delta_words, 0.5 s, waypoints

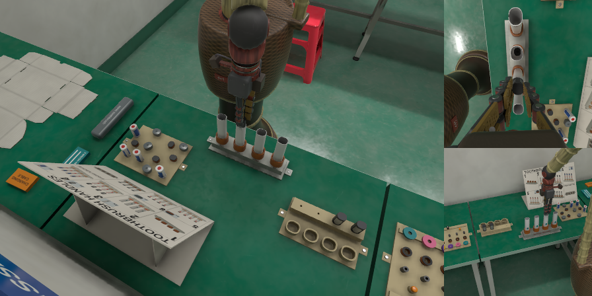R 48 593 496, 0 100 1, -44 1 -90, 19. Base. Camera 787, -1 84 55, 100 2 0

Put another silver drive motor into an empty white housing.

R down 13 tipaway 0 close 11 B499500500
